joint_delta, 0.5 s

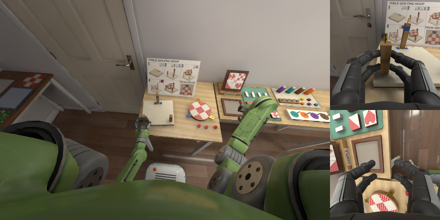R joints 34 -3 41 75 145 109 -65, 511 -488 981, 33 -22 -92, -94 4 -34, 41, tips 19 -29 146, 18 28 146, -18 29 146, -18 -29 147. L joints -15 -38 8 97 48 29 34, 435 194 923, 99 10 -13, 10 -99 1, 15, tips 18 16 144, 18 -15 144, -18 -15 144, -18 15 145. Torso joints 819. Base. Camera 98 6 1650, 51 5 -86, 10 -99 0

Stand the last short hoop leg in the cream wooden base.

R500500500500500500500501t500501500i500500500m500500500r500500500 L498509493488485508513485t500467479i500545468m500546465r500453464 B500500500
